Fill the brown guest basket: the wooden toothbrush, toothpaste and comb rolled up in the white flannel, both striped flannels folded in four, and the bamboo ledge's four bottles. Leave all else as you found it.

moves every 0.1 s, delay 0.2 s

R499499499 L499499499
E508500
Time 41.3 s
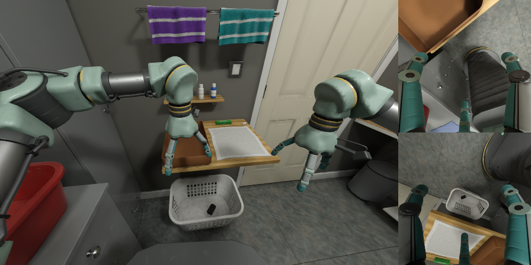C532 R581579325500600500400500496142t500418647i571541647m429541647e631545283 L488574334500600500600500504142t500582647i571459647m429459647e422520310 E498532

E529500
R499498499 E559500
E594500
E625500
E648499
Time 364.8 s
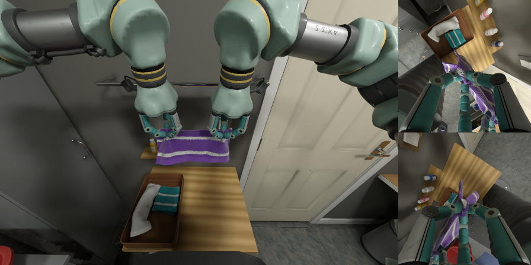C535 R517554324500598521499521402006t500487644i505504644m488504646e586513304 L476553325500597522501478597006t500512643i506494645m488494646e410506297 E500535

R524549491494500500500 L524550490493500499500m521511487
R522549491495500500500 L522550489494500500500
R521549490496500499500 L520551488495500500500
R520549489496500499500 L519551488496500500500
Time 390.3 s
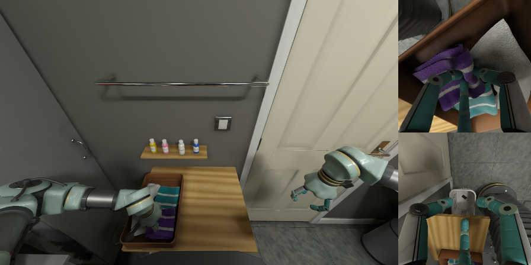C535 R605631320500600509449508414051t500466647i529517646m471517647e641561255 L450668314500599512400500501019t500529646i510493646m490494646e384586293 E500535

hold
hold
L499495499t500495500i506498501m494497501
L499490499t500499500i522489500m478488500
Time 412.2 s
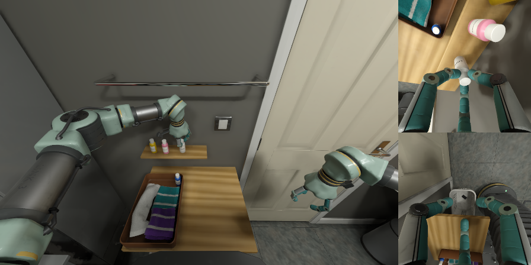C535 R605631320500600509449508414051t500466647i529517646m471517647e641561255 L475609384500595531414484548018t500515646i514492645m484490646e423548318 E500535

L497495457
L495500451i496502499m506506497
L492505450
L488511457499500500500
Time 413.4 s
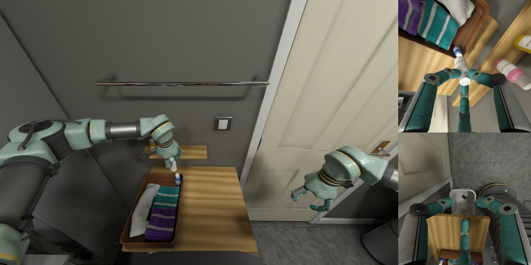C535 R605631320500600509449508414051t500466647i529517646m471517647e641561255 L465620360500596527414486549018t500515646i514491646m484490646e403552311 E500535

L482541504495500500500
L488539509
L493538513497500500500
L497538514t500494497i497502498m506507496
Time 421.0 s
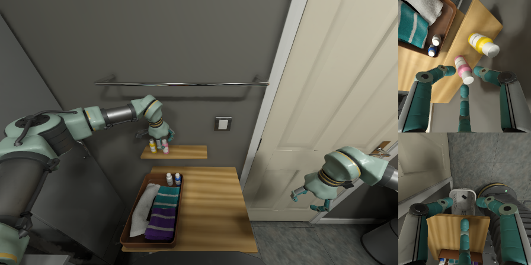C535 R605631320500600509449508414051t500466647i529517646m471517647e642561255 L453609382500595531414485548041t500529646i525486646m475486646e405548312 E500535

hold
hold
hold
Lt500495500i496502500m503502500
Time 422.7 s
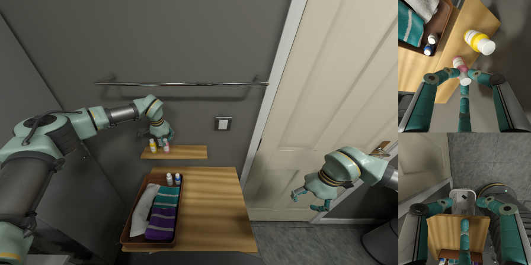C535 R605631320500600509449508414051t500466647i529517646m471517647e642561255 L453609385500595531414484548021t500516647i516491647m483490647e407549313 E500535

Li495502498
Lm506504497
hold
hold
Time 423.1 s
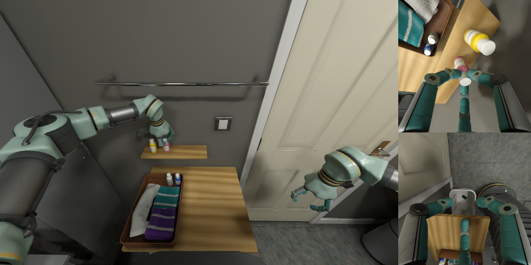C535 R605631320500600509449508414051t500466647i529517646m471517647e642561255 L453609385500595531414484548018t500516646i514492645m483490646e407549313 E500535

L499497498
L499495497
L499493491
L499492483
L498493469
L498495458m506505497
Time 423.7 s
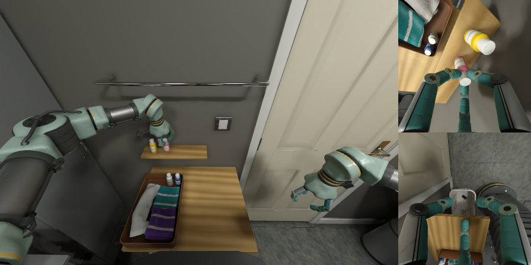C535 R605631320500600509449508414051t500466647i529517646m471517647e642561255 L453609385500595531414484548018t500516646i514492645m483490646e407548313 E500535

L497499451
L496503450
L494509456
L492515463499500500500
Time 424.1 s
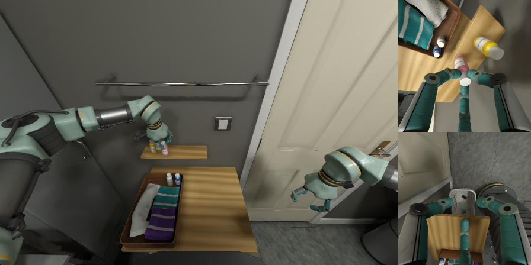C535 R605631320500600509449508414051t500466647i529517646m471517647e641561255 L453607375500595531414484548018t500516646i514492645m483490646e400546309 E500535

L488523472497500500500e485509491
L485530479496500500500
L483536486495500500500
L483540491495500500500i496501498m506506497
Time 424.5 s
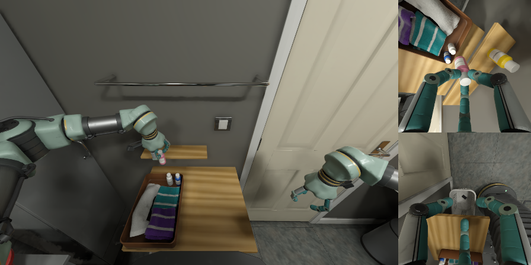C535 R605631320500600509449508414051t500466647i529517646m471517647e642561255 L452611363500595531414484548018t500516646i514492645m483490646e393548305 E500535

L484542496495500500500
L485543499495500500500
L488542502496500500500
L491541505496500500500
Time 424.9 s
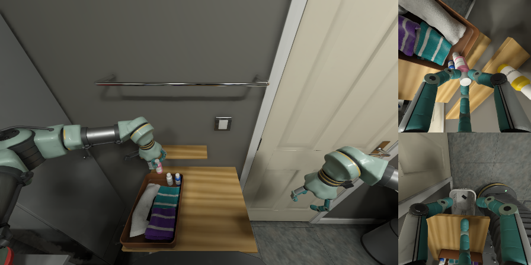C535 R605631320500600509449508414051t500466647i529517646m471517647e642561255 L447623360500597526414487549018t500516646i513492645m483491646e390554303 E500535

L494539511497500500500
L497537516497500500500
L498534517
L499532515
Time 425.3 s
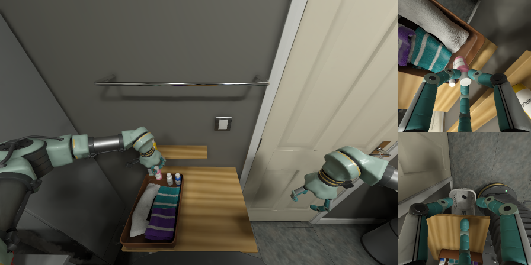C535 R605631320500600509449508414051t500466647i529517646m471517647e642561255 L444635360500598522414489549018t500516646i513492645m483491646e391561304 E500535

L499527510t500494498i495502499m508507496
L499522505500500500500t500495498i497501499m507506496
L499513501
hold
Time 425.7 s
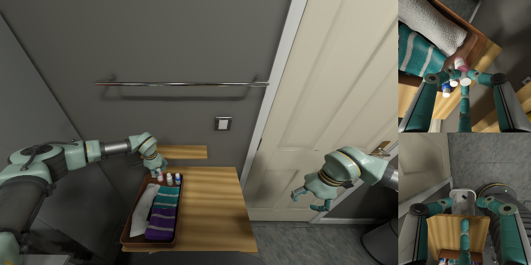C535 R605631320500600509449508414051t500466647i529517646m471517647e642561255 L443647366500598519414490550018t500516646i513492645m483491646e396568306 E500535

hold
L500500499
hold
hold
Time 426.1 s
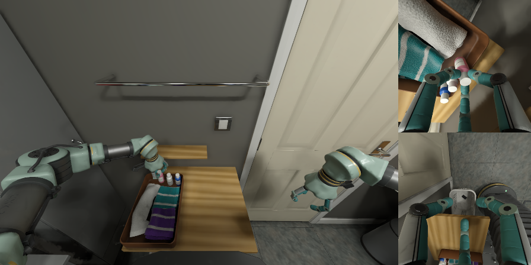C535 R605631320500600509449508414051t500466647i529517646m471517647e642561255 L443650367500598519414490550018t500516646i514492646m483491645e397570307 E500535

L499503499
L499507499
L499510499
L499510500
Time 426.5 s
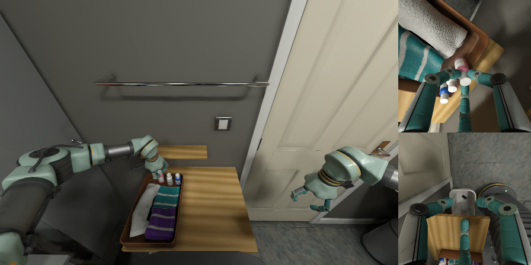C535 R605631320500600509449508414051t500466647i529517646m471517647e642561255 L444651367500598519414490550018t500516646i514492646m483491645e397570307 E500535

L499508500
L499506499
L499505499
hold
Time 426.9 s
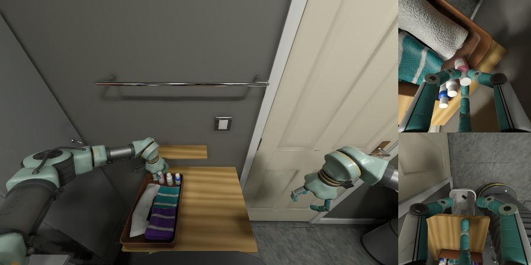C535 R605631320500600509449508414051t500466647i529517646m471517647e642561255 L444654367500598519414490550018t500516646i514492646m483491645e398573307 E500535

L499502499
Li498502499
hold
hold
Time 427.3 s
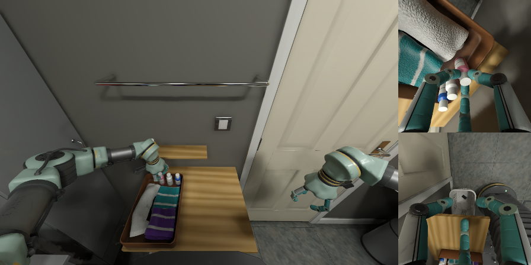C535 R605631320500600509449508414051t500466647i529517646m471517647e642561255 L444656367500598519414490550018t500516646i514492646m483491645e398574307 E500535

Lt500496498i498501499m505504497
Lt500499500i499500500m502501500
Lt500501500i501499500m499500500
Lt500502500i502499500m498499500
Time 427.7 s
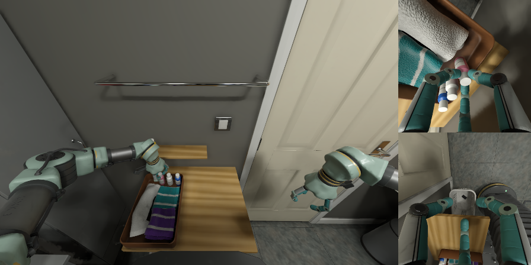C535 R605631320500600509449508414051t500466647i529517646m471517647e642561255 L444656367500598519414490550018t500516646i514492646m483491645e398574307 E500535

Lt500503500i503498500m497499500
Lt500504500i504498500m496498500
Lt500510500i508495500m493496500
Lt500509500i508496500m495497500
Lt500507500i506496501m497497501
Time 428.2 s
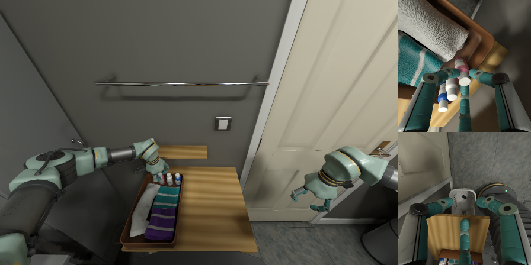C535 R605631320500600509449508414051t500466647i529517646m471517647e642561255 L444656367500598519414490550025t500519646i517490646m480490646e398574307 E500535

hold
hold
hold
Li501500500
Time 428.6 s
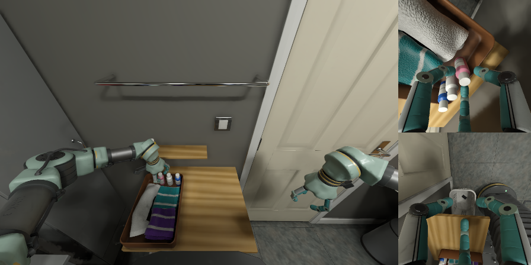C535 R605631320500600509449508414051t500466647i529517646m471517647e642561255 L444656367500598519414490550041t500529646i524486646m475486646e398574307 E500535

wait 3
L499496497
L499492494
L499484490
L498476486501500500500
L497465482503500499500
L496457478504500499500e478473489
